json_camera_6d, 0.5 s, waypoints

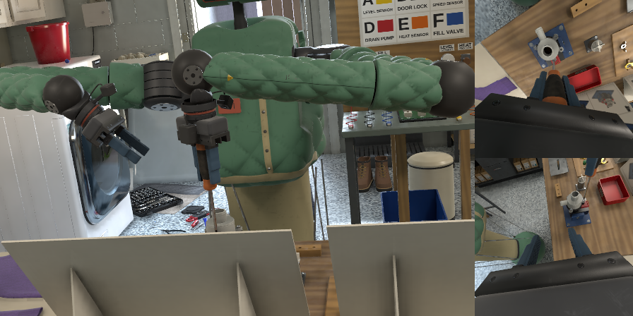R -219 -10 1417, 78 62 7, -14 28 -95, 55. L -57 36 1271, 12 96 26, 64 13 -75, 29. Camera 584, -12 -96 -27
{"right": {"position": [-0.219, -0.010, 1.417], "rotation": [0.606, -0.734, -0.306, -0.140, 0.280, -0.950], "gripper": 0.055}, "left": {"position": [-0.057, 0.036, 1.271], "rotation": [0.755, -0.260, 0.601, 0.644, 0.127, -0.754], "gripper": 0.029}}

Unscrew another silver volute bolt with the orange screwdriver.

{"right": {"position": [-0.219, -0.010, 1.417], "rotation": [0.607, -0.734, -0.305, -0.141, 0.279, -0.950], "gripper": 0.055}, "left": {"position": [-0.057, 0.040, 1.272], "rotation": [0.299, -0.285, 0.910, 0.947, -0.027, -0.320], "gripper": 0.000}}
